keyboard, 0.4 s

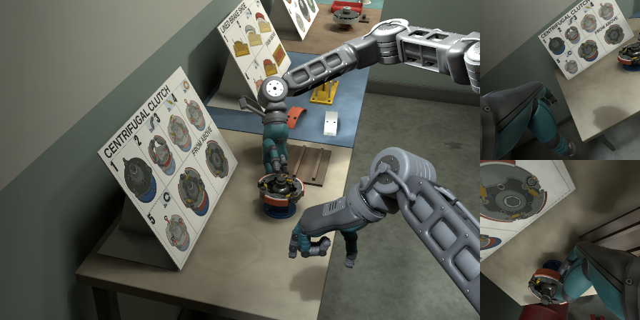R 91 739 1073, 10 12 -99, -1 99 12, 15, tips 15 25 124, 15 68 125, 6 43 74, -10 41 66. L 142 642 686, 0 100 0, 97 0 -24, 56, tips 15 2 124, 15 -95 126, 6 -43 74, -10 -40 66. Base. Camera 802, 0 55 84, 100 -1 0

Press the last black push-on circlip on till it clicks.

R> r1
